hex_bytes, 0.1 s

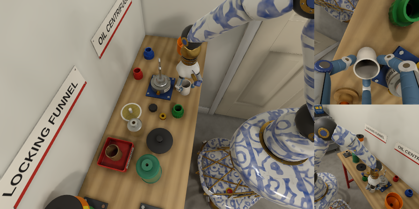R 94 612 458, 0 100 0, -97 0 23, 45, tips 0 -31 146, 26 16 146, -26 15 146. Base. Camera 665, -5 86 50, 100 6 0

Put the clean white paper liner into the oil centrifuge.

8008017CF800800800CA38008117FC8008008008147FB7F1800800800
